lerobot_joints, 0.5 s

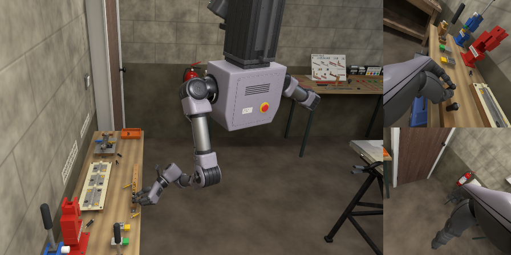R joints 2 62 133 47 -81 37, 454 -396 1216, 0 0 -100, 100 0 0, 96, tips 15 -12 123, 26 105 124, 5 106 125, -16 106 122, -40 102 103. L joints -33 0 89 -58 -84 -148, 130 457 898, 42 80 -43, 91 -34 24, 1, tips 15 -34 124, 21 -56 126, 5 -44 67, -12 -41 60, -27 -38 55. Torso joints 792. Base. Camera -965 788 1892, 77 -43 -46, -46 -88 5
{"right_j1.pos": 1.6, "right_j2.pos": 61.9, "right_j3.pos": 132.8, "right_j4.pos": 46.7, "right_j5.pos": -80.5, "right_j6.pos": 37.4, "right_grip.pos": 100, "right_thumb_x.pos": 15.0, "right_thumb_y.pos": -12.0, "right_thumb_z.pos": 123.1, "right_index_x.pos": 25.9, "right_index_y.pos": 105.4, "right_index_z.pos": 124.4, "right_middle_x.pos": 5.0, "right_middle_y.pos": 106.3, "right_middle_z.pos": 125.3, "right_ring_x.pos": -16.1, "right_ring_y.pos": 106.2, "right_ring_z.pos": 121.7, "right_little_x.pos": -39.7, "right_little_y.pos": 102.0, "right_little_z.pos": 103.2, "left_j1.pos": -33.2, "left_j2.pos": 0.3, "left_j3.pos": 88.6, "left_j4.pos": -58.1, "left_j5.pos": -84.3, "left_j6.pos": -147.5, "left_grip.pos": 1, "left_thumb_x.pos": 14.7, "left_thumb_y.pos": -34.1, "left_thumb_z.pos": 123.9, "left_index_x.pos": 21.2, "left_index_y.pos": -56.1, "left_index_z.pos": 125.8, "left_middle_x.pos": 5.0, "left_middle_y.pos": -43.8, "left_middle_z.pos": 67.4, "left_ring_x.pos": -11.5, "left_ring_y.pos": -41.1, "left_ring_z.pos": 60.3, "left_little_x.pos": -27.3, "left_little_y.pos": -38.5, "left_little_z.pos": 54.6, "t1.pos": 792.3, "forward.pos": 0.0, "left.pos": 0.0, "turn_left.pos": 0.0}

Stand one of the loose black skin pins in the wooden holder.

{"right_j1.pos": 1.6, "right_j2.pos": 61.9, "right_j3.pos": 132.8, "right_j4.pos": 46.7, "right_j5.pos": -80.6, "right_j6.pos": 37.4, "right_grip.pos": 100, "right_thumb_x.pos": 15.0, "right_thumb_y.pos": -12.0, "right_thumb_z.pos": 123.1, "right_index_x.pos": 25.9, "right_index_y.pos": 105.4, "right_index_z.pos": 124.4, "right_middle_x.pos": 5.0, "right_middle_y.pos": 106.3, "right_middle_z.pos": 125.3, "right_ring_x.pos": -16.1, "right_ring_y.pos": 106.2, "right_ring_z.pos": 121.8, "right_little_x.pos": -39.7, "right_little_y.pos": 102.0, "right_little_z.pos": 103.2, "left_j1.pos": -32.7, "left_j2.pos": 0.3, "left_j3.pos": 87.1, "left_j4.pos": -58.2, "left_j5.pos": -83.8, "left_j6.pos": -146.7, "left_grip.pos": 0, "left_thumb_x.pos": 14.7, "left_thumb_y.pos": -37.1, "left_thumb_z.pos": 122.9, "left_index_x.pos": 21.2, "left_index_y.pos": -52.0, "left_index_z.pos": 124.5, "left_middle_x.pos": 5.0, "left_middle_y.pos": -43.8, "left_middle_z.pos": 68.4, "left_ring_x.pos": -11.4, "left_ring_y.pos": -41.2, "left_ring_z.pos": 60.4, "left_little_x.pos": -27.1, "left_little_y.pos": -38.5, "left_little_z.pos": 54.5, "t1.pos": 792.4, "forward.pos": 0.0, "left.pos": 0.0, "turn_left.pos": 0.0}
